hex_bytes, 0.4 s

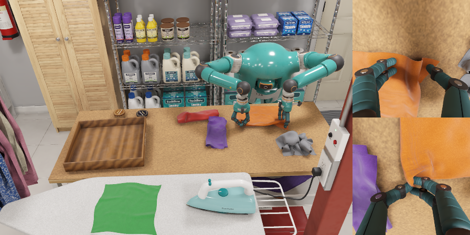R 306 1072 1412, -1 100 1, 100 1 -9, 0, tips 0 -5 139, 12 8 143, -12 3 142. L 559 1085 1432, 0 100 1, -2 1 -100, 62, tips 0 40 146, 12 -39 147, -12 -39 147. Base. Camera 1102, -3 58 81, 100 5 0

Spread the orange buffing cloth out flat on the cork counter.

7F97F27BE800800800FFB8008328058007E57FC8007E97FF80080080080080080076080081D7FF8007DA7F98007D6801800800800
